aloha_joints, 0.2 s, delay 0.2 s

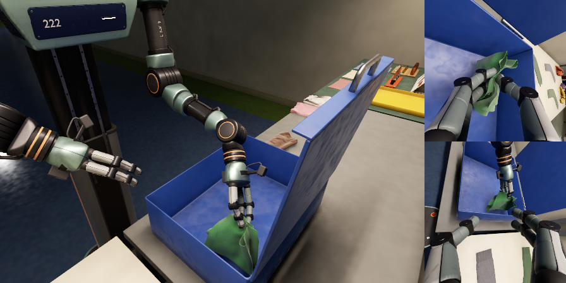R joints -17 9 127 49 -77 -4, 406 -107 1112, 40 67 -63, 85 0 53, 56, tips 0 -37 146, 12 36 147, -12 36 147. L joints 7 -6 75 35 -47 86, 586 81 955, 58 -49 -65, 2 -79 61, 0, tips 0 7 147, 12 -6 148, -12 -7 148. Torso joints 944. Base. Camera 820 -279 1458, -58 62 -54, 73 68 0
[0.125, -0.096, 1.306, 0.608, -0.823, 1.507, 0.00, 0.000, 0.007, 0.147, 0.012, -0.006, 0.148, -0.012, -0.007, 0.148, -0.300, 0.162, 2.223, 0.854, -1.344, -0.066, 0.45, 0.000, -0.037, 0.146, 0.012, 0.036, 0.147, -0.012, 0.036, 0.147, 0.944, 0.000, 0.000, 0.000]

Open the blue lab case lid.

[0.131, -0.102, 1.283, 0.460, -0.801, 1.526, 0.00, 0.000, -0.011, 0.138, 0.012, 0.010, 0.140, -0.012, 0.008, 0.141, -0.300, 0.162, 2.223, 0.854, -1.344, -0.066, 0.45, 0.000, -0.037, 0.146, 0.012, 0.036, 0.147, -0.012, 0.036, 0.147, 0.944, 0.000, 0.000, 0.000]
